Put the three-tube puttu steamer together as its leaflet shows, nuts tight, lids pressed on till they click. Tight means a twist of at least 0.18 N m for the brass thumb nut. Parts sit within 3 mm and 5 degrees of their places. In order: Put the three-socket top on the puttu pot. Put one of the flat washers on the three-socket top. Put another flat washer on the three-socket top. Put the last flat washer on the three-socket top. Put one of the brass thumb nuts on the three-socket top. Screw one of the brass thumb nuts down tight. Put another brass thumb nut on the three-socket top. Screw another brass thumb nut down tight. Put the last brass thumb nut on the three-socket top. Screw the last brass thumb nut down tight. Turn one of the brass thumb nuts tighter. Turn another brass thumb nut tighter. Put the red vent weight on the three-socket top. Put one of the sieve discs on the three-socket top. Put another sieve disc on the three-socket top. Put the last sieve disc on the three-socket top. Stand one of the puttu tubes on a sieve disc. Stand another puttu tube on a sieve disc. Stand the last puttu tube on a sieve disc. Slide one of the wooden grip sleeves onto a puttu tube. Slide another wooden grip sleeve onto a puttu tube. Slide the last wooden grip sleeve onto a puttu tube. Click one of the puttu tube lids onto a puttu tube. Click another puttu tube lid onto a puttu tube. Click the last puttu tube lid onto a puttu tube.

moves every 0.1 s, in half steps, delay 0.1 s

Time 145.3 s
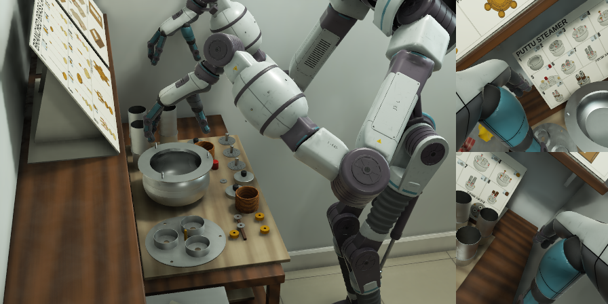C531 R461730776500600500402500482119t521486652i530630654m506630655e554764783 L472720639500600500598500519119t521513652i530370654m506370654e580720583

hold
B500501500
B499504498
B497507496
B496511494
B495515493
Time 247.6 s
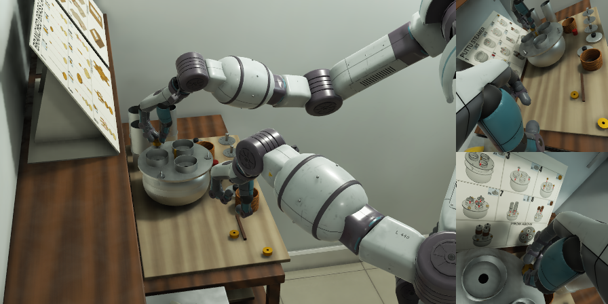C531 R452753690501600502404501529010t521543653i534573654m509573656e577734730 L506743586500600500566501425018t524468633i525415635m509445593e601706486

R498500504495394502500m500502500
R497500503496400500500
R497504503496402500500
R498506505496404500500m500499499
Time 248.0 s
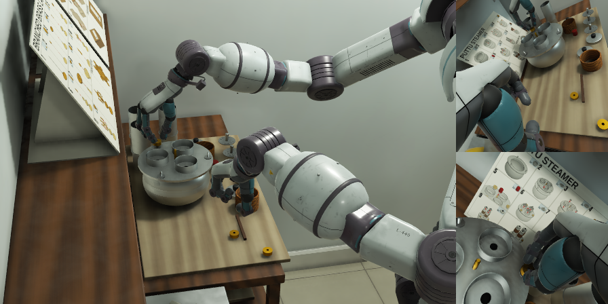C531 R452753690500600502410501457011t521543653i534573654m509575655e577727740 L506743586500600500566500425018t524468633i525415635m509445593e601706486

R498506504494426499500
R499506502496460498500
hold
R500504500
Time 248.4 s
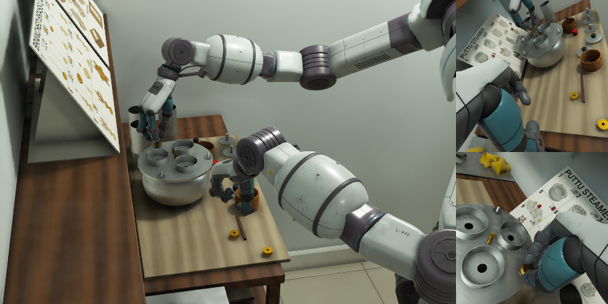C531 R452754691499600501436500423010t521543653i534573654m509572654e573722740 L506744586500600500566500425018t524468633i525415635m509445593e601706487

hold
R500504500498508499500
R501508498500538500500m500502502
R503512499501572498500
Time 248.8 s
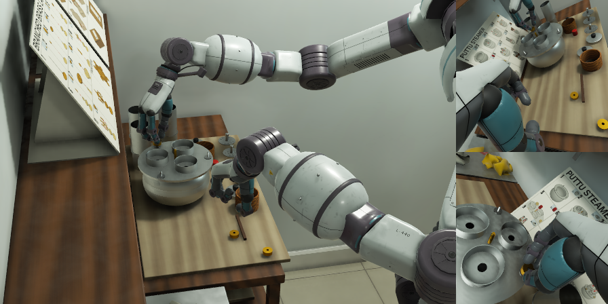C531 R452754691500600500433500426010t521543653i534573654m509572654e574723740 L506743586500600500566500425018t524468633i525415635m509445593e601706486

R503514497501592498500
R503516497501598498500m500503502
R502516496501598498500
R502516496503604499500
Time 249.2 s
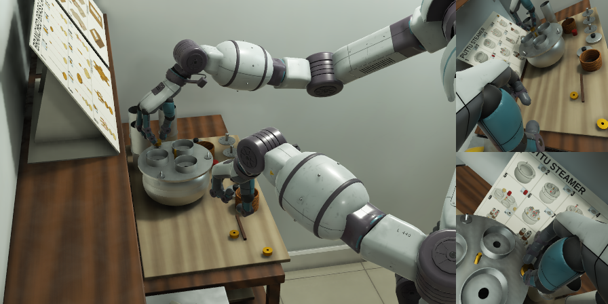C531 R452754690500600499402500479010t521543653i534573654m509573654e579731737 L506743586500600500566500425018t524468633i525415635m509445593e602706487

R500516496503612499500
R500512496503620499500m501504503
R498508495503626499500
R498502495503576499500m501505504
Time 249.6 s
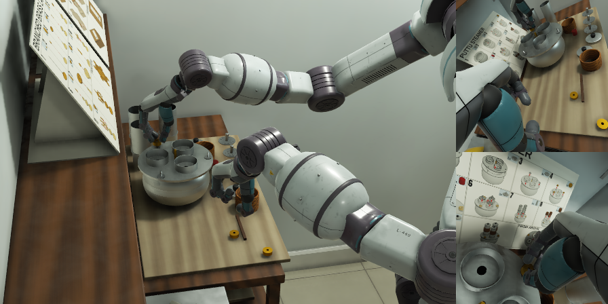C531 R452754690499600499415500553009t521543653i534573654m509572653e574735719 L506744586500600500566500425018t524468633i525415635m509445593e601706487

R499498497503482499500
R502500505503406499500e531502591
R504500511500378500500
R502498510497380501500m500505502
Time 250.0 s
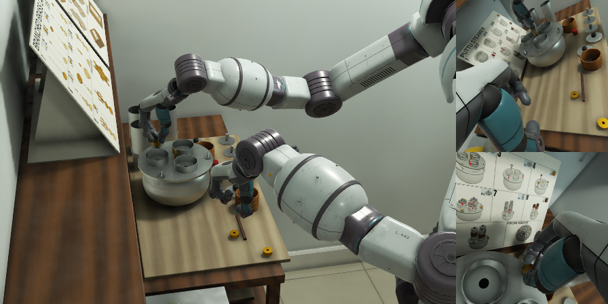C531 R452754689501600501407500537010t521543653i534573654m509572655e577734729 L506744586500600500566500425018t524468633i525415635m509445593e601706486

R499500506496390500500m500505502
R497500503496398500500
R497504503496402500500
R498508505494404499500m500502500
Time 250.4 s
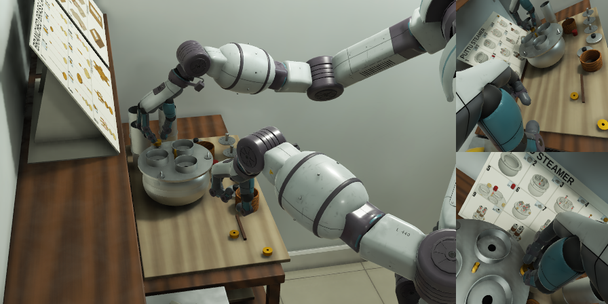C531 R452753690501600502407501463011t521543653i534573654m509575656e577728740 L506743586500600500566500425018t524468633i525415635m509445593e601706486

R498510505494422499500
R499512502496486500500m500502500
R502514496498550499500m500502501
R504516495499588497500
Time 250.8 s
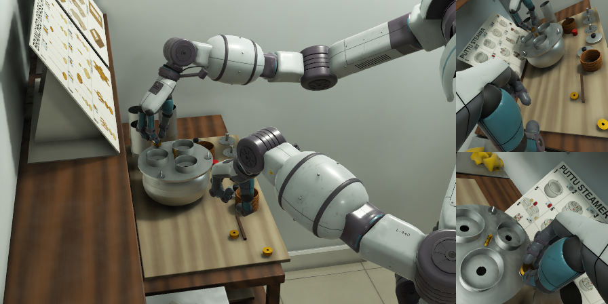C531 R452754691500600500423500436010t521543653i534573654m509574654e576726741 L506744586500600500566500425018t524468633i525415635m509445593e601706486

R503514497501598498500m500502502
R502516496501600498500
R500516496501606498500
R500516496503612499500
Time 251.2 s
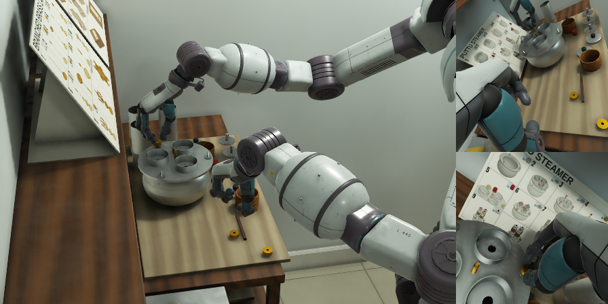C531 R452754690500600499400500497010t521543653i534573654m509574654e579733734 L506743586500600500566500425018t524468633i525415635m509445593e601706486

R500512496503620499500
R498508495503626497500
R500502496503568497500m501502503
R502498496503472499500m501503503e507496527
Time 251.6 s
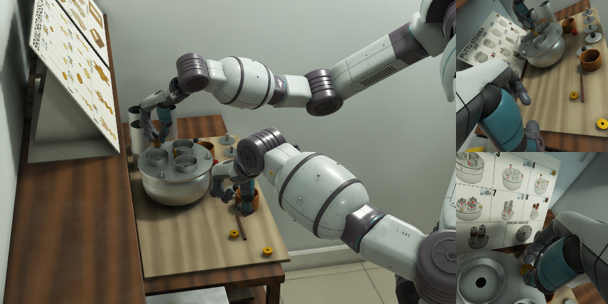C531 R452754690500600498429501571010t521543653i534573654m509573654e572734716 L506744586500600500566500425018t524468633i525415635m509445593e601706487

R502500505502402501500
R504500511499378502500
R502500510497380501500m500503502
R499500506496390500500
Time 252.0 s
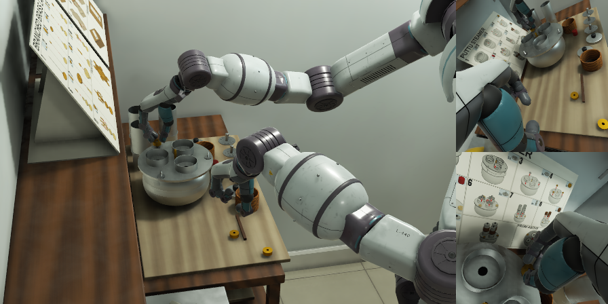C531 R453754690501600502401500515010t521543653i534573654m510573655e578733734 L506743587499600500566500425018t524468633i525415635m509445593e601706486

R497500503496398500500
R497504503496402500500m500502500
R498508505496404500500m500502500
R498510504494428499500e473462505
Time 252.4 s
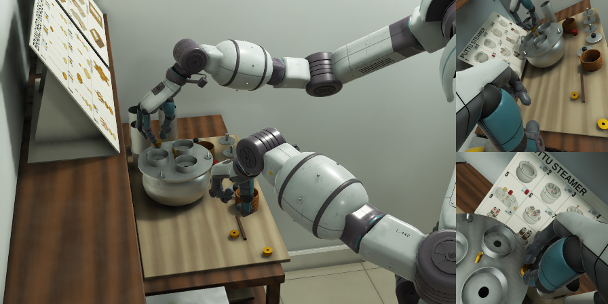C531 R452754691500600502415501447010t521543653i534573654m509573655e576725741 L506743586500600500566500425018t524468633i525415635m509445593e601706486

R498512499496494500500e500498504
R501514498498556499500e525532503
R504516495499590497500
R503514497501598498500m500504502
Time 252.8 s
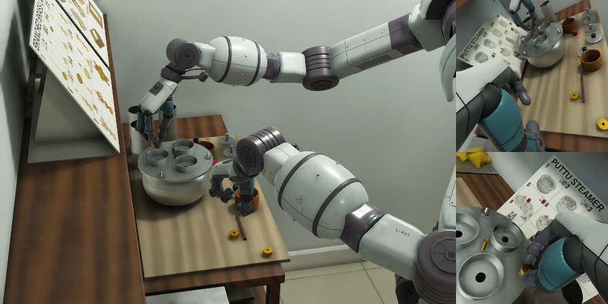C531 R452754691500600500413500450010t521543653i534573654m509572654e578727741 L506744586500600500566500425018t524468633i525415635m509445593e601706486

R502516496501600498500
R500516496501606498500m500503502
R500514496501614498500
R498512495503620499500
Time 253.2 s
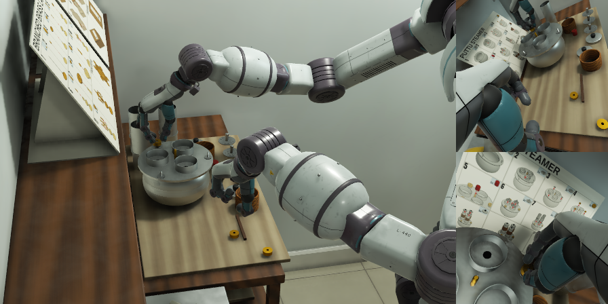C531 R452754690500600499402500518010t521543653i534573654m509573653e577734730 L506744586500600500566500425018t524468633i525415635m509445593e601706487

R498506495503622497500m500504503
R500502496503558497500
R501498498503464499500m501504504e513500534
R504500506502398501500
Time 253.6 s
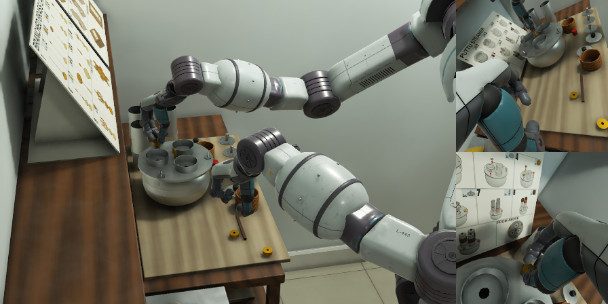C531 R452754689500600499426501567011t521543653i534573654m509574655e573734720 L506744586500600500566500425018t524468633i525415635m509445593e601706487

R504500511499378502500
R502500510497382501500
R498500505496392500500m500503501e512468576
R497502501496398500500m500503500
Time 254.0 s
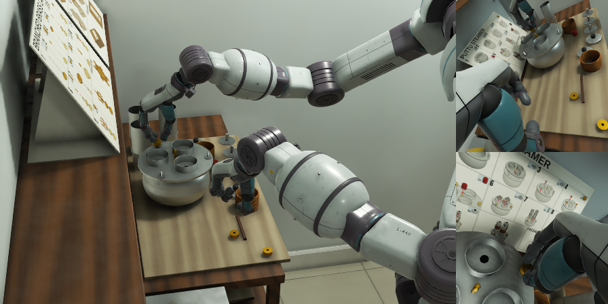C531 R453753691501600502400501494011t521543653i534573654m510575656e578730738 L506743587499600500566500425018t524468633i525415635m509445593e601706486

R497506503496402500500
R498508504494404499500m500502500
R498508504494418499500e468454503
R497508501496452500500e479468502
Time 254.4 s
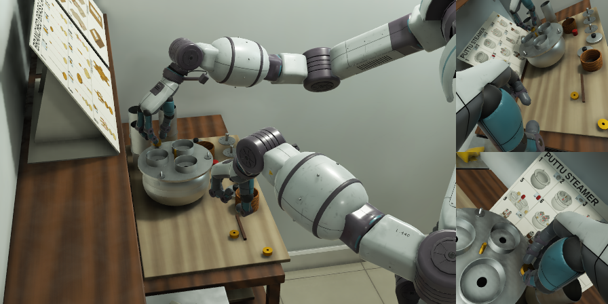C531 R452754691500600501426501433010t521543653i534573654m509574655e574722742 L506743586500600500566500425018t524468633i525415635m509445593e601706486

hold
Rm500503501
hold
R500504500498502499500
